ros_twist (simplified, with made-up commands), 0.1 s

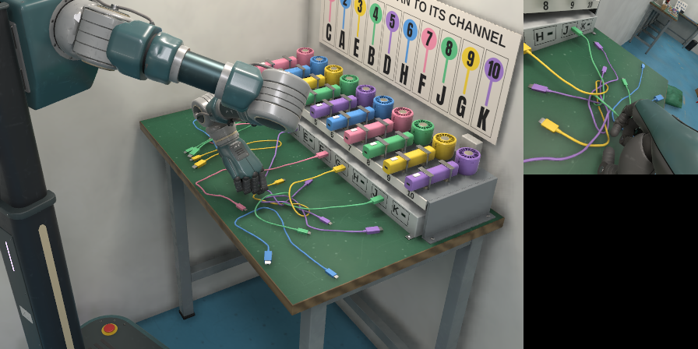R 335 -287 26, 17 3 -98, -21 -98 -7, 7, tips 18 31 106, 18 63 107, 6 44 74, -9 40 66, -21 39 59. Base. Camera -606 -1108 892, 64 54 -55, 64 -76 0

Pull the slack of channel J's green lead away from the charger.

twist: {linear: {x: 0.017, y: 0.005, z: -0.080}, angular: {x: 0.00, y: 0.00, z: 0.00}}
gripper: {position: 0.008}
thumb: {thumb_x: 0.000, thumb_y: 0.000, thumb_z: 0.000}
index: {index_x: 0.000, index_y: 0.000, index_z: 0.000}
middle: {middle_x: 0.000, middle_y: 0.000, middle_z: 0.000}
ring: {ring_x: 0.000, ring_y: 0.000, ring_z: 0.000}
little: {little_x: 0.000, little_y: 0.000, little_z: 0.000}
cmd_vel: {linear: {x: 0.000, y: 0.000}, angular: {z: 0.00}}
